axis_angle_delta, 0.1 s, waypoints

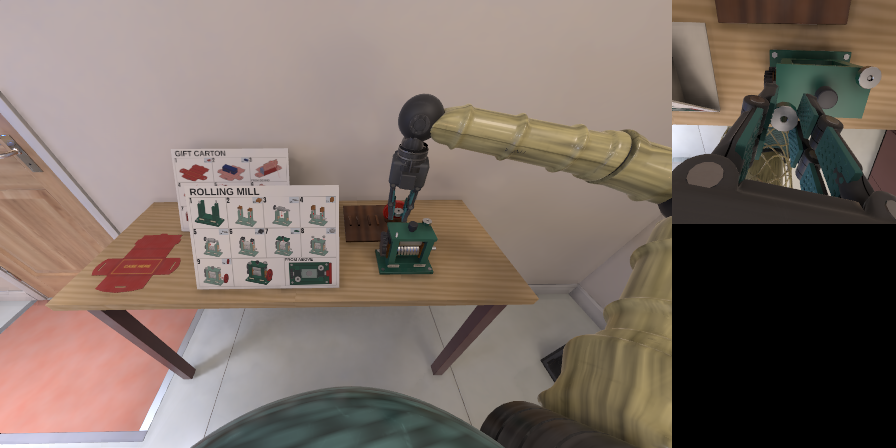R 564 -293 1000, 1 0 -100, -46 -89 -1, 23. Camera 132 -20 1360, 74 -17 -65, -23 -97 0

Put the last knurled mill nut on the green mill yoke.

position: -1.0 -0.3 -0.6; rotation: 0.07 0.10 0.99 4.5; gripper: 1.3
